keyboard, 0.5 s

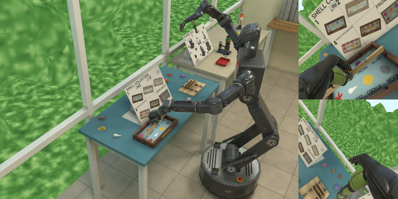R 303 887 2174, 0 100 0, -97 0 24, 96, tips 15 -12 123, 21 106 124, 4 106 125, -13 107 122, -28 104 102. L 49 1319 1604, 3 100 1, 80 -2 -59, 1, tips 15 -38 125, 24 -55 126, 6 -52 126, -10 -42 58, -22 -41 53. Base. Camera 1398, 0 57 82, 100 0 0

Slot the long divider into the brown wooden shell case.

L> f5 i1 e4 x1
